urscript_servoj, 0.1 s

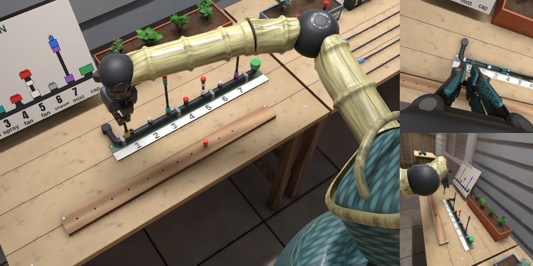R joints 104 7 85 89 90 84 -105, 742 230 195, 25 3 -97, 13 -99 0, 11. Torso joints 566. Camera -13 351 1159, 51 -25 -82, -44 -90 0
servoj([1.8068, 0.1158, 1.4902, 1.5495, 1.5621, 1.4581, -1.8312])
rq_move(230)
set_torso([0.566])

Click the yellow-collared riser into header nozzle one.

servoj([1.7984, 0.1286, 1.4930, 1.4903, 1.5545, 1.4579, -1.9018])
rq_move(255)
